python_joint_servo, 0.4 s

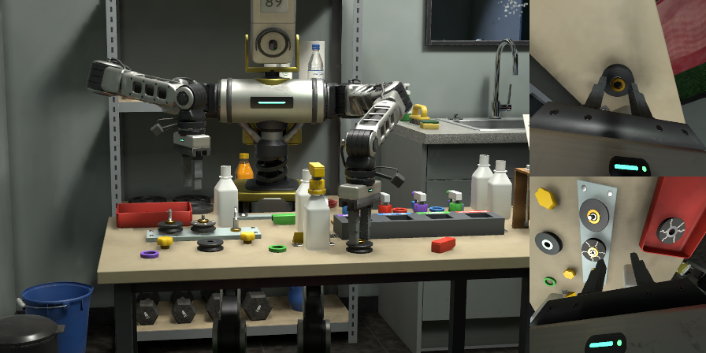R joints 111 47 -110 110 -78 82 -61, 415 -192 121, 0 0 -100, -86 -51 0, 44. L joints 96 18 -120 47 -66 74 81, 600 198 33, 0 0 -100, 83 -56 0, 40. Torso joints 342. Base. Camera 2453 14 464, -99 -1 -16, -1 100 0
right.servo_j([1.941, 0.825, -1.917, 1.923, -1.359, 1.426, -1.067])
right.gripper.move(0.044)
left.servo_j([1.670, 0.312, -2.093, 0.824, -1.153, 1.285, 1.406])
left.gripper.move(0.040)
torso.move(0.342)
base.move(0.000, 0.000, 0.000)

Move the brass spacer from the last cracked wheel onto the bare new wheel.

right.servo_j([1.848, 0.649, -1.901, 1.681, -1.371, 1.389, -1.130])
